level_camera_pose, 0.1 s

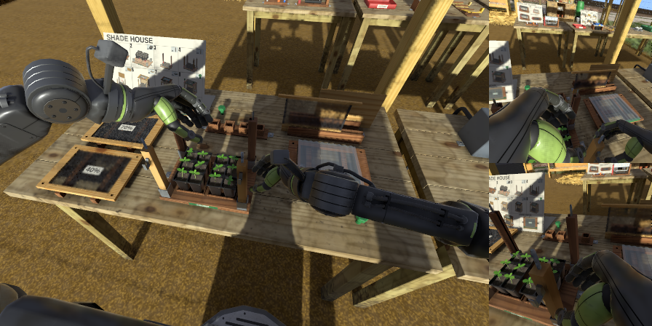R 29 449 328, -64 76 13, 20 1 98, 42, tips 15 18 125, 21 75 125, 4 76 126, -13 76 122, -27 78 109. L -87 297 344, 68 72 -11, -17 1 -98, 42, tips 15 -18 124, 21 -75 126, 3 -76 125, -13 -76 122, -28 -78 110. Base. Head 11 50. Camera 608, 0 76 64, 100 0 0
R507612332436576513520501598042t500500500i500500500m500500500r500500500l500500500 L478574336568572489483501402042t500500500i500500500m500500500r500500500l500500500 B500500500 E500500

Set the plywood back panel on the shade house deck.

R508612332436576512520501598042t500499500
